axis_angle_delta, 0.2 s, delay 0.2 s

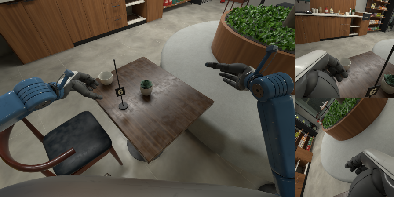R 741 -296 1019, 70 66 -26, 53 -73 -42, 136, tips 21 -15 175, 30 148 177, 6 149 178, -18 150 173, -40 147 146. L 616 288 939, 34 -54 -77, -87 -50 -3, 69, tips 21 -21 177, 30 -112 178, 5 -112 178, -18 -113 172, -39 -116 155. Camera 134 6 1429, 67 4 -74, 7 -100 0

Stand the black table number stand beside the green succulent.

right position: 0.0 0.0 0.0; rotation: 0.06 -0.08 -0.99 0.1
left position: -0.8 1.6 1.7; rotation: 0.33 0.80 -0.50 0.3; gripper: 7.0; thumb: 0.0 0.0 0.0; index: 0.0 0.0 0.0; middle: 0.0 0.0 0.0; ring: 0.0 0.0 0.0; little: 0.0 0.0 0.0
